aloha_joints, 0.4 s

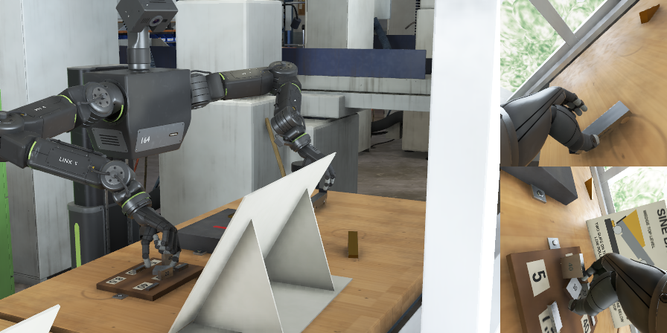R joints 27 84 -45 109 54 -37 0, 495 -426 34, 21 -35 -91, 86 52 0, 24, tips 13 14 105, 13 65 105, 5 37 63, -8 34 55, -18 33 50. L joints 107 65 -125 127 44 -64 89, 476 260 67, 0 0 -100, -98 -20 0, 44, tips 12 -11 104, 18 -67 106, 3 -68 105, -10 -68 102, -23 -69 92. Torso joints 739. Base. Camera 1479 -1513 525, -56 81 -19, 82 57 -1
[1.868, 1.137, -2.186, 2.223, 0.761, -1.111, 1.555, 0.55, 0.012, -0.011, 0.104, 0.018, -0.067, 0.106, 0.003, -0.068, 0.105, -0.010, -0.068, 0.102, -0.023, -0.069, 0.092, 0.467, 1.466, -0.779, 1.908, 0.935, -0.643, 0.003, 0.30, 0.013, 0.014, 0.105, 0.013, 0.065, 0.105, 0.005, 0.037, 0.063, -0.008, 0.034, 0.055, -0.018, 0.033, 0.050, 0.739, 0.000, 0.000, 0.000]

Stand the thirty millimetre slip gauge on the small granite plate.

[1.868, 1.137, -2.186, 2.223, 0.761, -1.111, 1.555, 0.55, 0.012, -0.011, 0.104, 0.018, -0.068, 0.106, 0.003, -0.068, 0.105, -0.010, -0.068, 0.102, -0.023, -0.069, 0.092, 0.453, 1.452, -0.786, 1.896, 0.908, -0.628, 0.015, 0.30, 0.013, 0.014, 0.105, 0.012, 0.064, 0.105, 0.005, 0.036, 0.062, -0.008, 0.034, 0.055, -0.018, 0.033, 0.050, 0.739, 0.000, 0.000, 0.000]
